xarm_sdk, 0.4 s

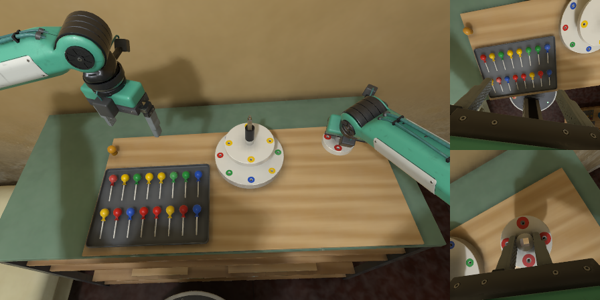R 765 -298 138, 44 0 -90, 0 -100 0, 27. L 519 187 326, 0 0 -100, 0 -100 0, 110. Base. Camera 246 -153 763, 51 22 -83, 31 -95 -7
right.set_servo_cartesian([765.2, -298.3, 138.2, -179.7, -26.1, -0.1])
right.set_gripper_position(208)
left.set_servo_cartesian([519.1, 186.6, 325.7, -180.0, 0.1, 0.0])
left.set_gripper_position(850)
base.move(0.0, 0.0, 0.0)

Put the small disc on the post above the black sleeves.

right.set_servo_cartesian([742.4, -258.6, 190.7, -179.9, -26.0, 4.7])
right.set_gripper_position(0)
left.set_servo_cartesian([519.2, 186.4, 325.6, -180.0, 0.1, 0.0])
base.move(0.1, 0.1, 0.0)
